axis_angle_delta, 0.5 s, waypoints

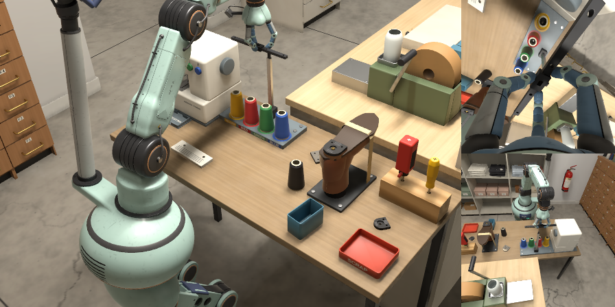R 541 75 1120, -1 -1 -100, 100 1 -1, 35, tips 0 -13 146, 27 16 146, -27 16 146. Base. Camera -688 -1047 2025, 53 56 -63, 68 -73 -7

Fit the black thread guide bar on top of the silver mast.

position: 3.8 -2.7 -0.5; rotation: 0.03 0.03 -1.00 0.5; gripper: 2.0; thumb: 0.0 1.0 -0.5; index: -0.5 -0.8 -0.2; middle: 0.5 -0.8 -0.2
base: 0.0 0.0 0.0
